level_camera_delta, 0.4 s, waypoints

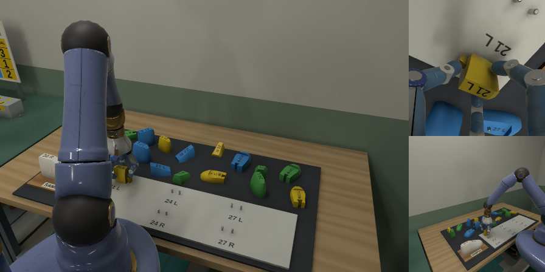R -280 676 879, 1 100 1, -94 0 34, 45, tips 0 -31 146, 26 15 146, -26 15 147. Base. Camera 731, 0 52 85, 100 0 0

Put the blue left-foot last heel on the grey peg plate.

R501464502499499500501t500500500i501501500m499500500 B500500500
